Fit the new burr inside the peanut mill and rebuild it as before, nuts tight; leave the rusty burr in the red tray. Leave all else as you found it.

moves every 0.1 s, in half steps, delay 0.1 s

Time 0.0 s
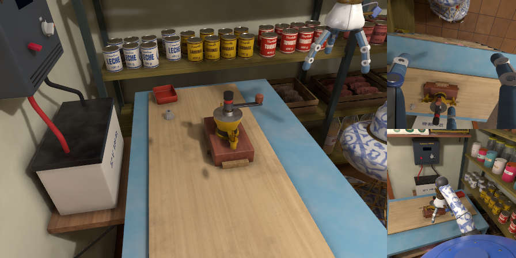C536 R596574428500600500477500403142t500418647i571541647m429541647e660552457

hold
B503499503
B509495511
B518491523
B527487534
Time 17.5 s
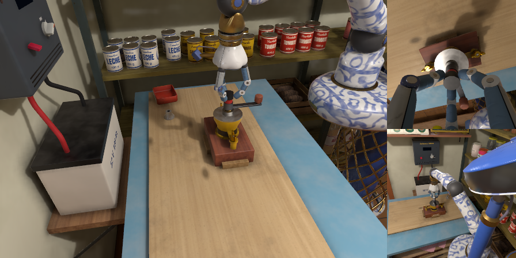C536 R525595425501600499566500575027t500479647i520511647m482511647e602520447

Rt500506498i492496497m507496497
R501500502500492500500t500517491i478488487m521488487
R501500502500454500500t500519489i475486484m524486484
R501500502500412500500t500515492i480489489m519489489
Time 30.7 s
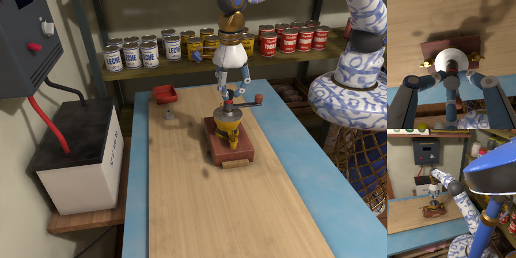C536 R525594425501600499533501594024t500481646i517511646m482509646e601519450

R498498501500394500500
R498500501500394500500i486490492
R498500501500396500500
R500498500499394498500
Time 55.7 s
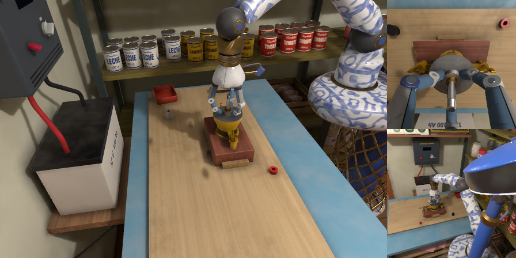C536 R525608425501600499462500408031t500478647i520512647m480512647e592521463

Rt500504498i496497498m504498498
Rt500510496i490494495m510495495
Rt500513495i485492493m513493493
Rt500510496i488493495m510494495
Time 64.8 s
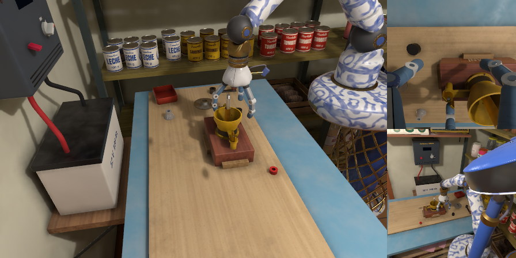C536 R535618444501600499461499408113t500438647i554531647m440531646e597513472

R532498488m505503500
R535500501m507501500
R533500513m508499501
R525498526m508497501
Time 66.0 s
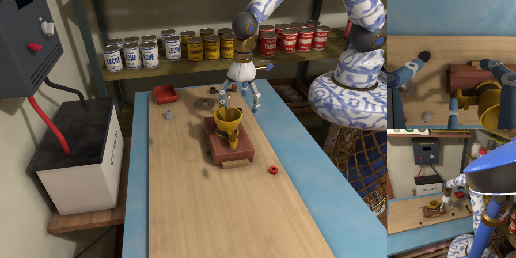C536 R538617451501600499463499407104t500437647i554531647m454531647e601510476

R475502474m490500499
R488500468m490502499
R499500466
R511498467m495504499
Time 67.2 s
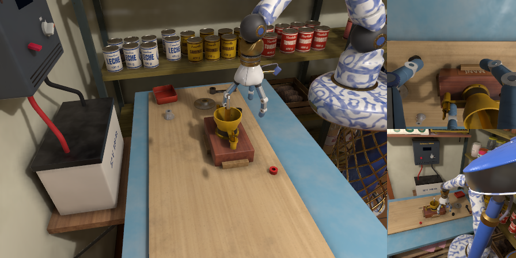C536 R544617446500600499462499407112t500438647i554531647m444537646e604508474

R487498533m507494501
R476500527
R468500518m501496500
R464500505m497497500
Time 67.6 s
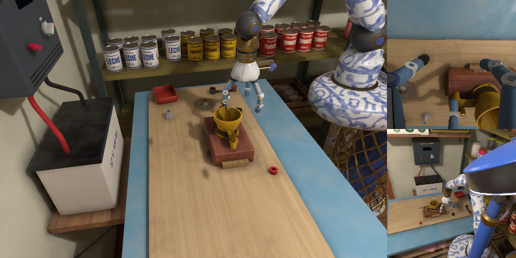C536 R540617451501600499463499407105t500437647i554531647m455532647e602509476

R465500493m494498500
R470502481m491499500
R478502472m490501499
R491500465m490503499
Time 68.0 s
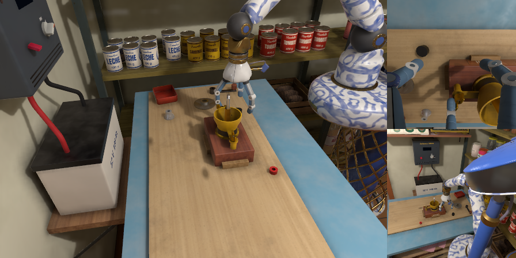C536 R534617449501600499462499407105t500437647i554531647m450526647e599512475

R504498465m493505499
R516498470m494505499
R526500478
R531500486
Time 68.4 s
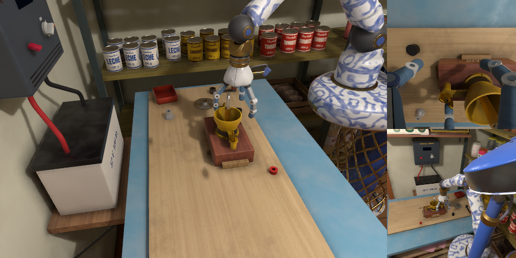C536 R536617442501600499462499408113t500438647i554531647m438529646e599512472

R534498497m504502500
R533498511m507501501
R528498523m510500502
R516498531m512499502
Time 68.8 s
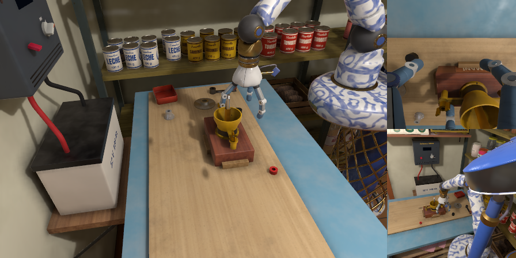C536 R542617443500600499462499407116t500438647i554531647m437535645e602510472

R506500534m511496502
R493500535m509495501
R482500531m506495501
R472500522
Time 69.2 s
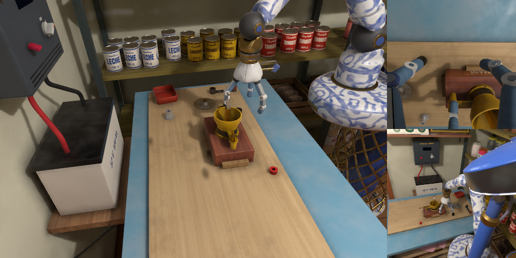C536 R542617450500600499463499407107t500437647i554531647m452535647e604508476

R467500513
R465502499m496498500
R468502488m493498500
R476500476m493500500
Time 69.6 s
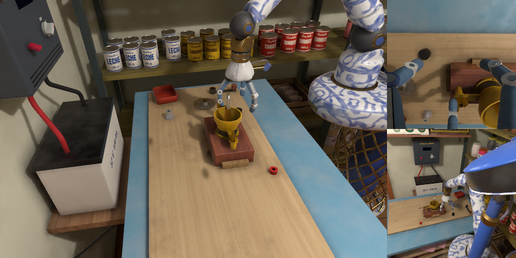C536 R535617450501600499462499407107t500437647i554531647m451531647e599512475

R486500469m494501500
R498500467
R508500469m499501500
R520498474
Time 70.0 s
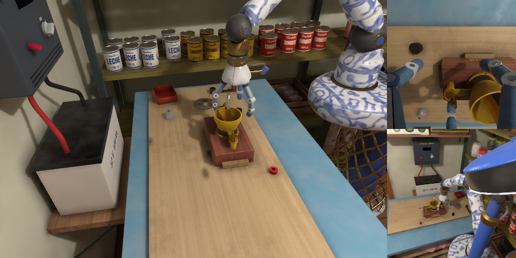C536 R534617444501600499462500407110t500438647i554531647m445531647e597513473

R528498483
R532498494
R532500504
R522500510
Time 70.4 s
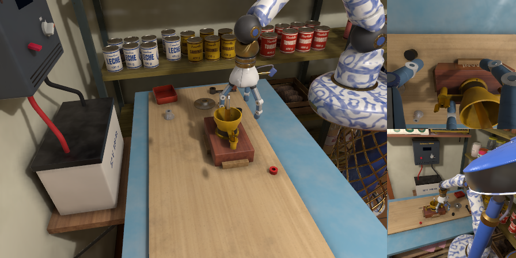C536 R540617442500600499462499407110t500438647i554531647m445532647e600511472

R511500512
R502500509
hold
hold
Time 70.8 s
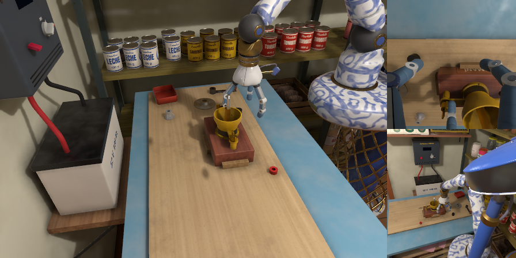C536 R542617444501600499462499407110t500438647i554531647m445532647e603510473

hold
R500488500
R500472500
R502448499
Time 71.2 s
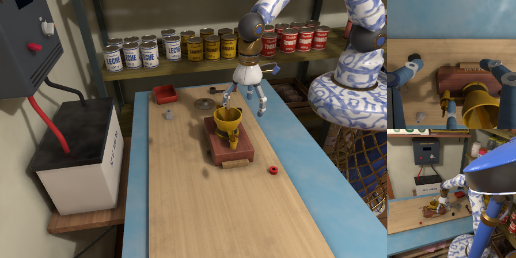C536 R542615444501600499462499407110t500438647i554531647m445532647e604509473

R502426496
R502406487
R504398475
R509404455
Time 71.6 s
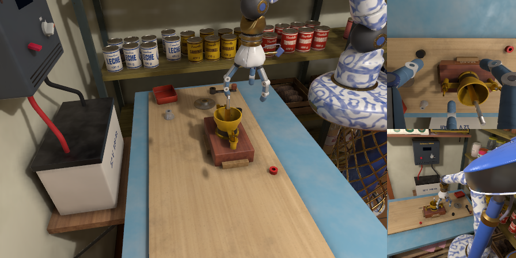C536 R543596441500600499462499407110t500438647i554531647m445532647e611504474

R511416437
R514444422
R515472415
R516508412
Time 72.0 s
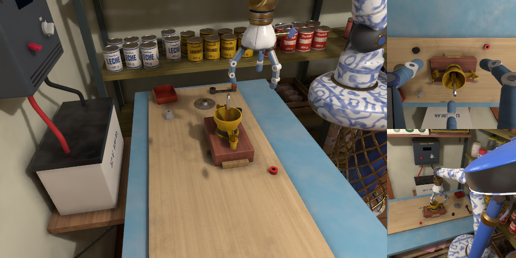C536 R546583426501600499462500407110t500438647i554531647m445532647e612505469

R515540417
R513570430
R509586447
R506584468
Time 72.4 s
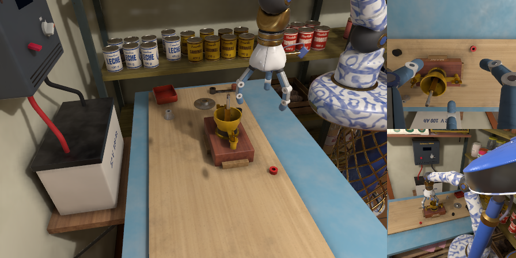C536 R548596411501600500462500407110t500438647i554531647m445532647e606510461

R502572485
R503550495
R502530499
R501514502
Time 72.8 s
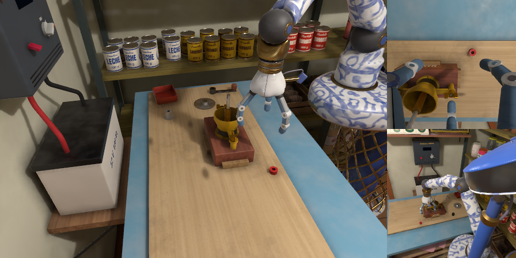C536 R549608408501600499462500407110t500438647i554531647m445532647e603513459

hold
hold
hold
R500508500
R497518500
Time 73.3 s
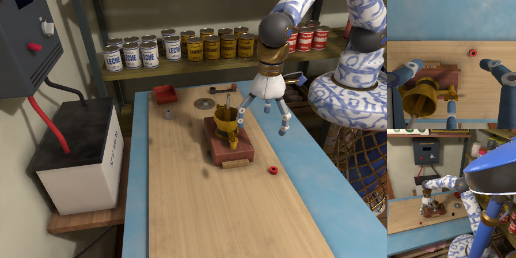C536 R549608409501600499462499407110t500438647i554531647m445532647e603513459

R497532500
R500542500
R501538502
R500524503
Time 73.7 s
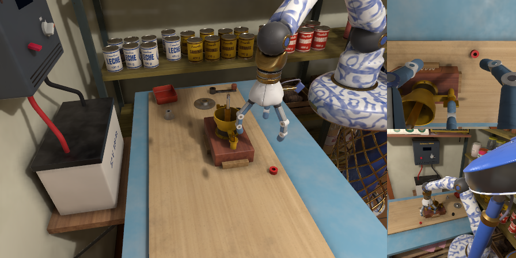C536 R548614408501600499462500407110t500438647i554531647m445532647e601515457

R496510511
R495504518501502502500
R489500518
R485498513500500500500
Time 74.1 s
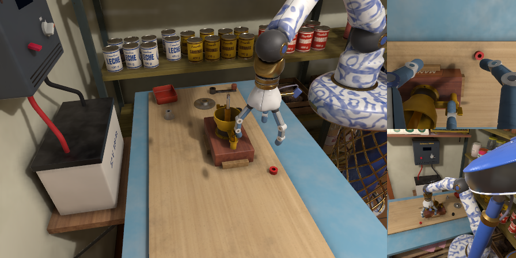C536 R548618411501600499462500408110t500438647i554531647m445532647e600516458

R485500508
R486500505m498500499
R484500503m496500499
R483502502m495500499
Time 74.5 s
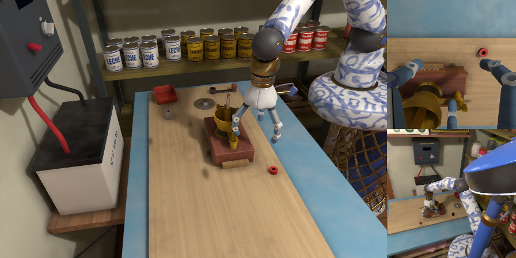C536 R545618412500600499462500408107t500438647i554531647m450531647e599517458

R483502499m493501499
R483500493
R482500489m494503499
R484500485m495504499
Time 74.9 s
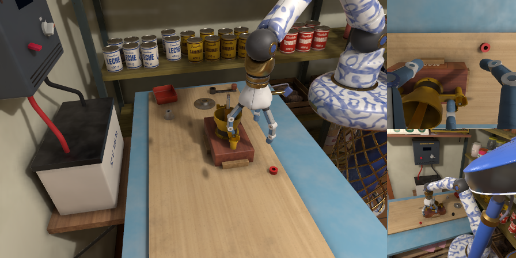C536 R542618412501600499461500408108t500437647i554531647m447529647e597518458

R487500477m496505499
R492498470
R504498468m499505499
R516500470
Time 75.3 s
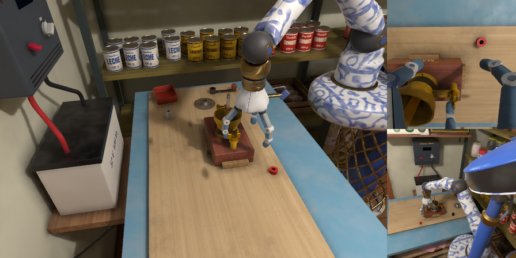C536 R539618407501600499461500408111t500438647i554531647m442530646e595522454

R527500479m502504500
R532500488m505503501
R534498499m507501501
R532498512m508500501
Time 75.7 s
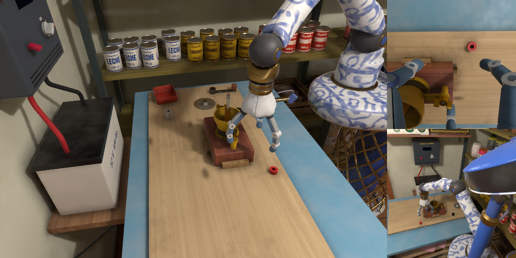C536 R544618403501600499461500408115t500438647i554531647m439535645e598520453

R525498523m508497501
R516498531m508495502
R505500536m507494502
R493500535m506494502
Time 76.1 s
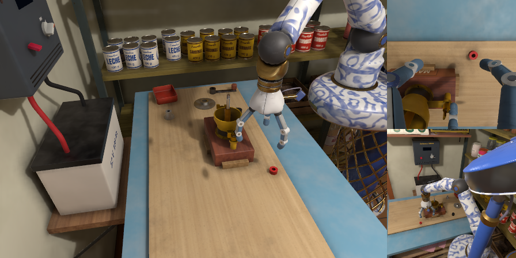C536 R549617408500600499462499408111t500437647i554531647m446537646e601516457

R480500528m504495501
R472500522m501495500
R465500512
R463500500m495497500
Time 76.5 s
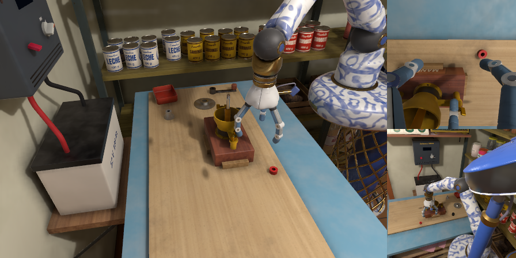C536 R546617412500600499462499407106t500437647i554531647m454533647e600516459

R467500487m492498500
R475500474m490500499
R487500467m491502499
R497500466m492505499
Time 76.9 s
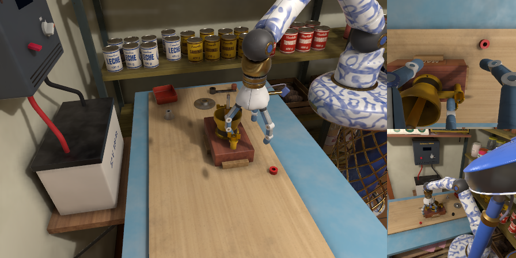C536 R540617411501600499461500408106t500437647i554531647m450526647e596520457

R510500470m494505499
R522500473m496505499
R530500482
R535498491m502503500
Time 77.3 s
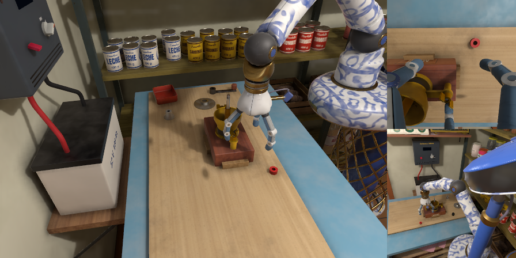C536 R541617404501600500461500408113t500437647i554531647m439528646e596522454

R534498505m505502501
R530498516m509500501
R521498527m511500502
R512498535m512497502
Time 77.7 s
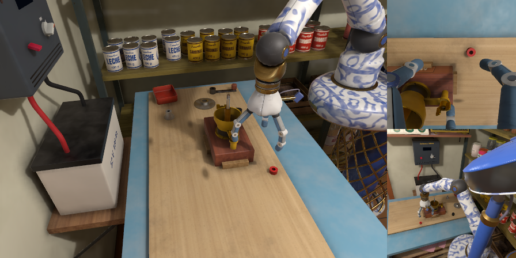C536 R548617405500600499462499408115t500437647i554531647m438536645e600517455

R500498537m510495502
R488500535m508494501
R476500527
R468500518m501496500
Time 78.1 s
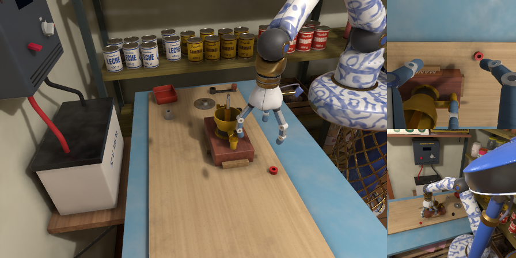C536 R548617411500600499462499407108t500437647i554531647m451535647e601515458

R464500505m498497500
R463502495m494499500
R470502484m491500500
R479502473m489501500
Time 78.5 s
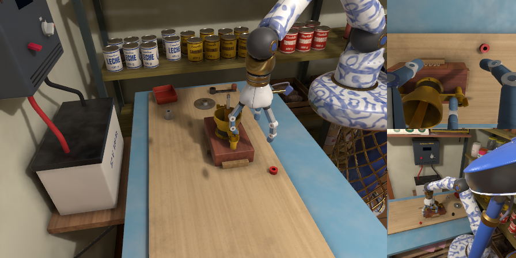C536 R541617412501600499462500408103t500437647i554531647m454528647e596519458

R491500465m489503499
R502500463m492504499
R515498468m494505499
R524498476
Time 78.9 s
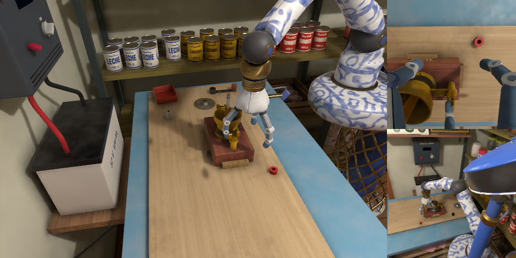C536 R540617405501600500461500408111t500437647i554531647m441527646e595522454

R532498488
R536498498m504502500
R533498511m507501501
R527500522m510500501
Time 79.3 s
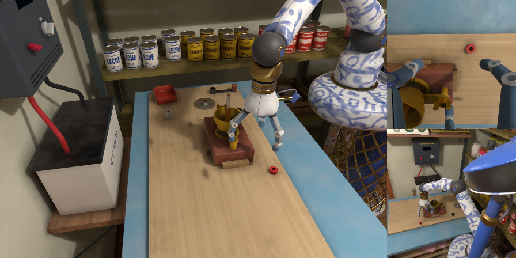C536 R545617403500600499461500408116t500438647i554531647m436532645e598519454

R516500531m511498502
R505498536m511496502
R493500535m509494502
R482500531m506494501
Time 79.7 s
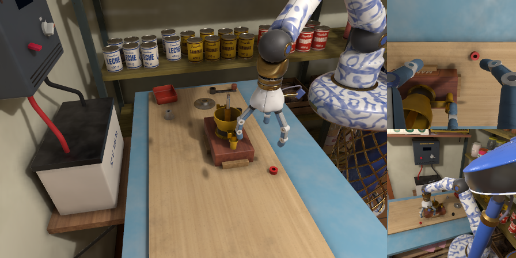C536 R549617408500600499462499407112t500437647i554531647m445537646e601515457

R472500522
R467500513
R464502502m496498500
R465502488m493498500
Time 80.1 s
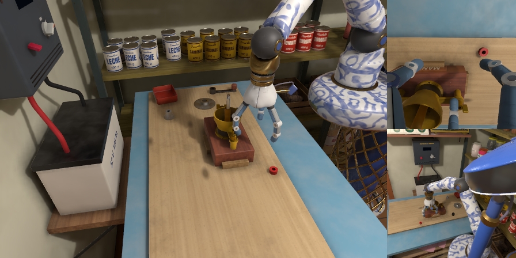C536 R543617413500600499462500408105t500437647i554531647m453531647e598517459

R476500476m494500500
R486498469
R498498467
R509500468m498501500
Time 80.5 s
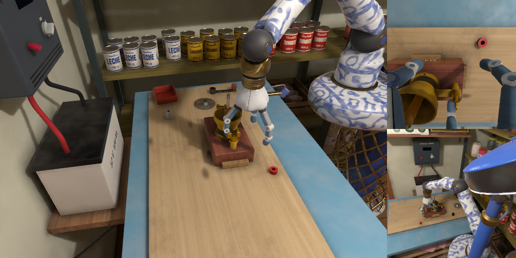C536 R539617409501600499462500408108t500437647i554531647m447530647e595521456

R520500474
R528500483
R532498494
R532498504
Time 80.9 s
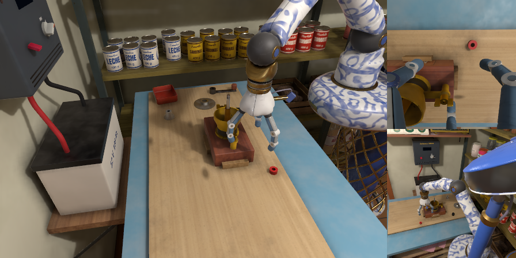C536 R542617403501600500462500408110t500438647i554531647m445531647e597521453

R522500510
R511500512
R502500509
hold
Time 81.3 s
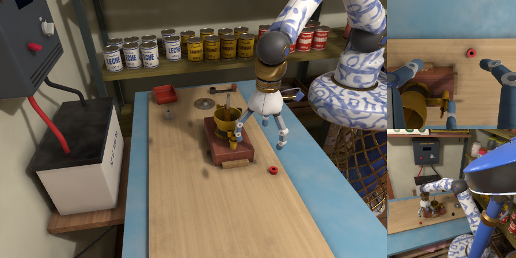C536 R547617405500600499462500408110t500438647i554531647m445531647e600518455

hold
hold
R500490500
R500478500t500503500i498499500m501500500
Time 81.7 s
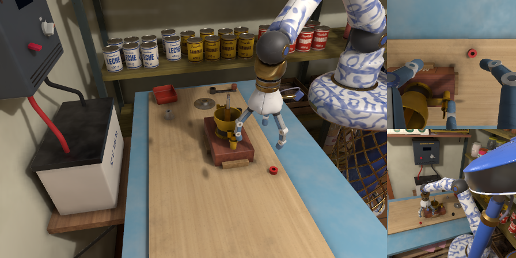C536 R547616405501600499462500408110t500438647i554531647m445531647e600517455

R500460500500506500500t500509500i493496500m506497500
R496448501500512500500t500512500i490494500m509495500
R487448501500520500500i490494500m509495500
R477452501500530500500t500506500i490494500m509495500
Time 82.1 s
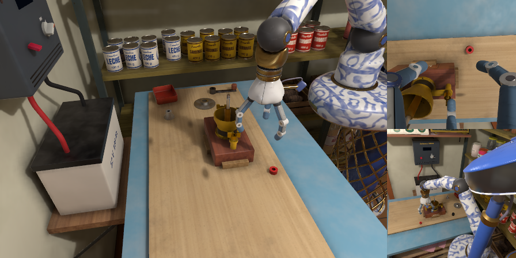C536 R547608405500600499456500410093t500447647i547527647m451528647e602515456

R464464502500534500500i490494500m509495500
R452476503500536500500t500503500i490494500m510494500
R446490502500536500500t500505500i490494500m510494500
R445504503500534500500t500510500i489494500m511494500
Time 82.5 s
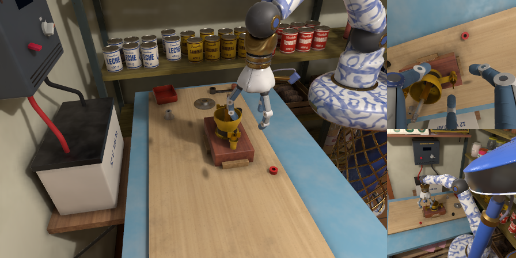C536 R537601406501600499433500426071t500452647i535520647m463521647e599519454

R450518501500532500500t500512500i489494500m511494500
R459526502500530500500t500512500i494496500m511493500
R476526500500524503500t500513499i495497499m506497499
R490520501500516503500t500506499i498499499
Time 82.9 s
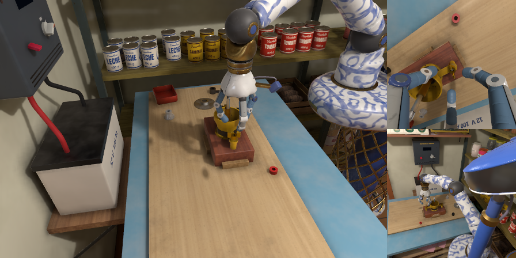C536 R528606406501600499418500442045t500467647i525514647m475514647e593526451

R498510501t500504499i492495498m507496498
Rt500502500i498499500m502499500
R500500500500500500500t500501500m502499500
Rt500507498i494497497m507496497
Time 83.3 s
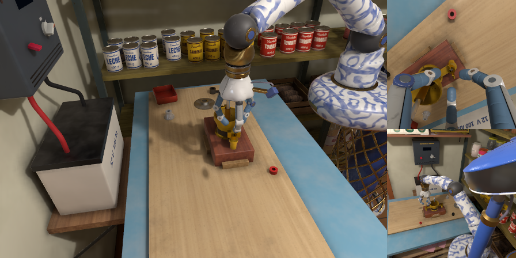C536 R528607406500600499417500445037t500471646i521512646m478513646e593526451

Rt500503500i501501500m499500500
Rt500503499i495497498m505497498
R500500500t500499501i504502502m496502502
R500506500500506500500
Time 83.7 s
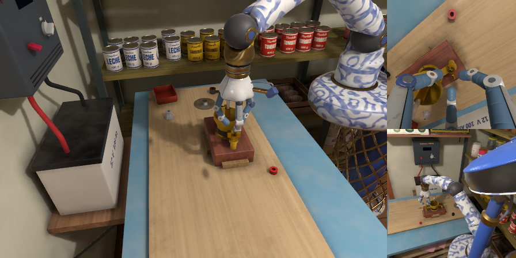C536 R528607406500600499417500445030t500475645i519511645m481511645e593526451

R500516500500514500500
R501526502500520500500t500500501
R500532503500522500500
R498532501500516500500
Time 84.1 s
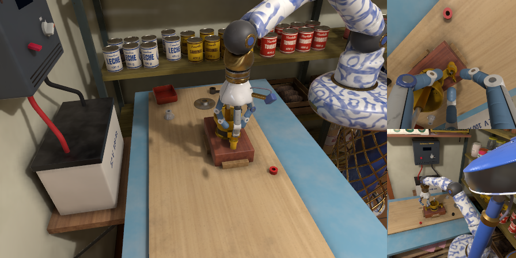C536 R528612406501600499410500456036t500474647i522513646m478513647e592528450

R500530500
R500522500
R500514500t500503500i498499500m503498500
R500506500t500506500i496498500m504497500
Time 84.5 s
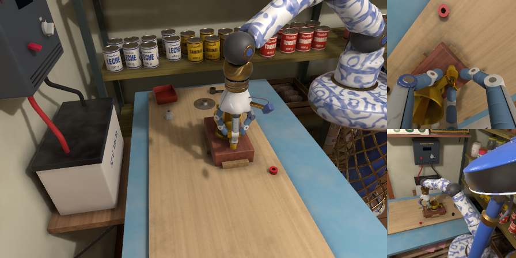C536 R528617406501600499409500459036t500474647i522513646m478513647e591529449

Rm505497500
R501500502t500506500i496498500m505497500
Rt500506500i496498500m505498500
R500500500t500506500i496498500m505497500
